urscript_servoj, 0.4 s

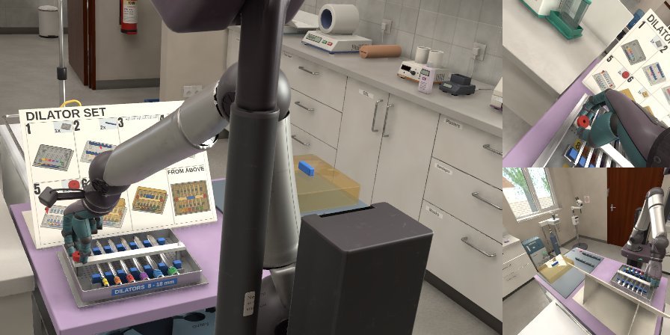R joints -70 12 -41 116 -16 21 38, 459 215 57, -1 1 -100, 99 12 -1, 19, tips 14 29 124, 24 63 125, 7 63 125, -10 42 56, -22 42 51. Torso joints 610. Base. Camera -612 480 679, 80 -47 -36, -48 -87 8
servoj([-1.2162, 0.2162, -0.7206, 2.0281, -0.2770, 0.3717, 0.6574])
rq_move(205)
set_thumb([0.014, 0.029, 0.124])
set_index([0.024, 0.063, 0.125])
set_middle([0.007, 0.063, 0.125])
set_ring([-0.010, 0.042, 0.056])
set_little([-0.022, 0.042, 0.051])
set_torso([0.610])
set_base([0.000, 0.000, 0.0000])

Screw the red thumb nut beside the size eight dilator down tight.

servoj([-1.5237, 0.5091, -0.9947, 1.8252, -0.2678, 0.8446, 1.4496])
rq_move(245)
set_thumb([0.017, 0.041, 0.121])
set_index([0.023, 0.058, 0.124])
set_middle([0.007, 0.060, 0.123])
set_ring([-0.011, 0.043, 0.056])
set_little([-0.021, 0.041, 0.051])
